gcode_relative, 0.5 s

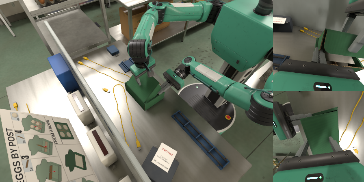R 681 -71 129, -20 -1 -98, 98 8 -20, 73. L 644 9 82, 93 9 -36, 10 -99 2, 3. Base. Camera 967 360 726, -28 -52 -81, -87 49 -2

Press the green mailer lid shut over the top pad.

T1 G91 G1 X-0.2 Y-0.1 Z0.3 A0.2 B0.0 C0.1 S70.6
T2 G91 G1 X-4.6 Y0.2 Z1.9 A0.3 B0.2 C0.3 S12.5
